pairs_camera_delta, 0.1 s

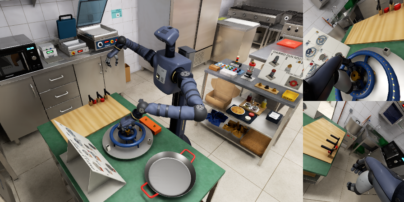R -332 -311 1651, -2 81 59, -86 28 -42, 36, tips 15 22 124, 21 72 125, 4 73 126, -13 73 122, -28 75 110. L -154 186 1211, -1 81 59, 100 1 0, 36, tips 15 -21 124, 24 -72 126, 7 -72 125, -10 -39 62, -22 -40 56. Base. Camera 1819, 2 -81 -59

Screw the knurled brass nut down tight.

R: position x=+0 y=+0 z=+0 rotation rx=-0.1 ry=+0.1 rz=+0.1 grip=-1 thumb thumb_x=+0 thumb_y=+0 thumb_z=+0 index index_x=+0 index_y=-1 index_z=+0 middle middle_x=+0 middle_y=+0 middle_z=+0 little little_x=+0 little_y=+0 little_z=+0 | L: position x=+0 y=+0 z=+0 rotation rx=+0.1 ry=-17.7 rz=-12.3 grip=-1 thumb thumb_x=+0 thumb_y=+0 thumb_z=+0 index index_x=+0 index_y=+0 index_z=+0 middle middle_x=+0 middle_y=+0 middle_z=+0 ring ring_x=+0 ring_y=+0 ring_z=+2 little little_x=+0 little_y=+0 little_z=+2 | base forward=+0 left=+0 turn_left=+0.0
